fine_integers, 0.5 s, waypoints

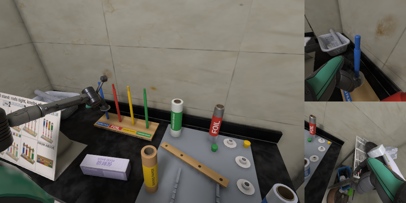R 394 -302 1102, 0 0 -100, 99 -14 0, 11, tips 14 28 124, 15 65 125, 7 44 74, -10 41 66, -22 39 60. L 583 627 910, 57 -3 -82, -5 -100 0, 10, tips 16 -29 124, 16 -64 125, 6 -45 63, -10 -43 56, -22 -42 51. Base. Head 29 28. Camera 117 44 1362, 73 43 -54, 48 -88 -4
39376,-30183,110201,23732,20577,63,1130,1444,2806,12391,1502,6500,12525,664,4372,7365,-983,4063,6611,-2156,3866,5988,58288,62727,90952,29766,-753,9383,1024,1604,-2906,12410,1573,-6404,12472,633,-4457,6279,-973,-4252,5587,-2183,-4150,5121,0,0,0,5052,4932

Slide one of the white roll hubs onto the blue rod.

39387,-30142,110155,23733,20582,48,1147,1381,2768,12392,1489,6494,12585,656,4410,7321,-986,4055,6539,-2136,3862,5994,58197,62646,83864,29784,-742,9366,0,1680,-3770,12200,1644,-5764,12322,634,-4459,6272,-982,-4270,5556,-2149,-4151,5125,-6,12,-1,5046,4932
